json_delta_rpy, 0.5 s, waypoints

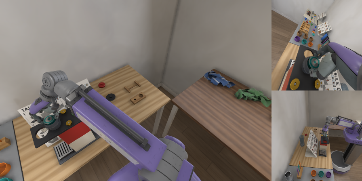R 495 305 354, -1 3 -100, 27 96 2, 46, tips 15 15 122, 25 76 123, 6 75 124, -8 28 66, -17 31 57. Base. Camera 21 129 894, 55 -36 -75, -55 -84 0

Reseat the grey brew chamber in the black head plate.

{"arm": {"position": {"x": 0.3, "y": -1.9, "z": -12.5}, "rotation": {"roll": -1.1, "pitch": -0.7, "yaw": 0.4}, "grip": 0.73, "thumb": {"thumb_x": 0.0, "thumb_y": -9.3, "thumb_z": 0.0}, "index": {"index_x": -1.0, "index_y": 11.8, "index_z": 0.0}, "middle": {"middle_x": 0.0, "middle_y": 11.8, "middle_z": 0.0}, "ring": {"ring_x": -0.4, "ring_y": 1.0, "ring_z": 5.2}, "little": {"little_x": -1.2, "little_y": 0.9, "little_z": 9.1}}}
